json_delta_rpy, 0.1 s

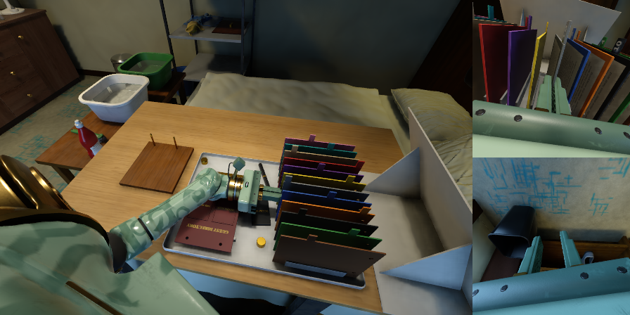R 23 -443 456, 10 -41 -91, 79 59 -18, 30. L 472 155 873, 47 -88 -1, -88 -47 0, 2. Base. Head 39 46. Camera 134 51 1361, 54 44 -72, 63 -78 0

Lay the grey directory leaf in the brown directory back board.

{"left": {"position": {"x": -0.6, "y": 2.4, "z": 8.0}, "grip": 0.00}}
